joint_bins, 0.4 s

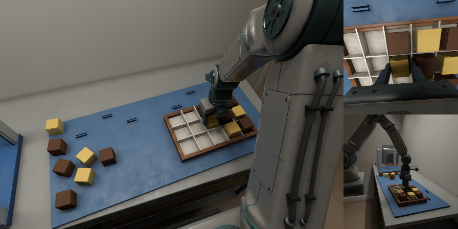R joints 22 33 3 118 -4 28 -19, 475 -144 70, 0 0 -100, 5 -100 0, 47. Torso joints 536. Base. Camera 130 134 696, 54 -18 -82, -31 -95 1

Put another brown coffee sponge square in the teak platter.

128 123 129 128 129 133 128 109 128 128 128 128
